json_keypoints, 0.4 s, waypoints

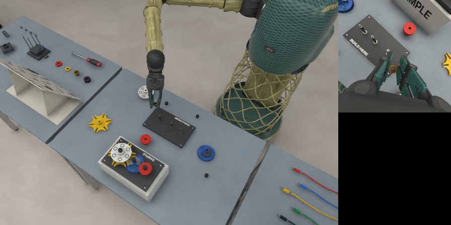R 815 -274 115, 36 27 -89, 58 -82 -1, 21. Camera 1325 259 1173, -41 -35 -84, -65 76 0
{"arm": {"points": [771.1, -306.2, 221.9, 803.1, -257.7, 115.0, 826.5, -290.9, 114.6]}}

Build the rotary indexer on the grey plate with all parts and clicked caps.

{"arm": {"points": [786.0, -253.2, 234.8, 832.7, -224.0, 127.7, 839.8, -242.8, 127.6]}}
